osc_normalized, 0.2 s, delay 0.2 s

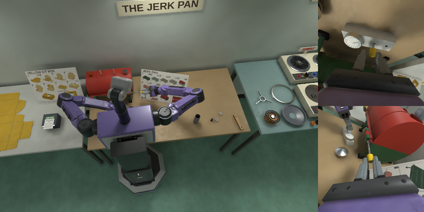R 477 -140 166, 33 85 -41, 82 -4 57, 16. L 415 155 85, 48 15 -87, -30 95 0, 32. Base. Camera -463 -119 1591, 48 -8 -88, -17 -99 0

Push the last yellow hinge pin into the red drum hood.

[0.000, 0.000, 0.000, 0.000, 0.000, 0.000, 1.00, 0.000, 0.000, 0.000, 0.000, 0.000, 0.000, 0.99, 0.000, 0.000, 0.000]
